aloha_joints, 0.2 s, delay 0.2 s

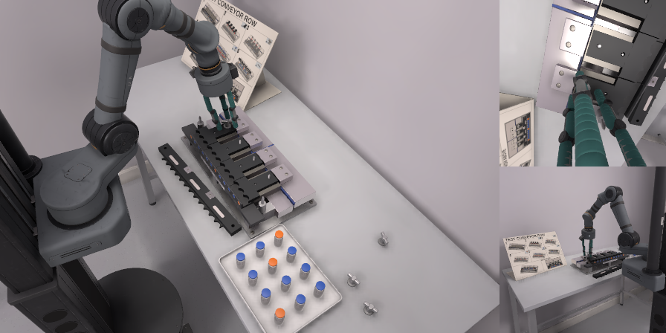R joints -41 19 16 117 -24 45 41, 515 195 926, 18 -7 -98, -37 -93 0, 44. Torso joints 709. Base. Camera 209 -660 1746, 27 60 -75, 92 -40 1
[-0.717, 0.340, 0.287, 2.048, -0.418, 0.789, 0.713, 0.34, 0.709, 0.000, 0.000, 0.000]

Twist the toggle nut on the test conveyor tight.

[-0.584, 0.230, 0.470, 1.707, -0.308, 1.129, 0.433, 0.34, 0.709, 0.000, 0.000, 0.000]
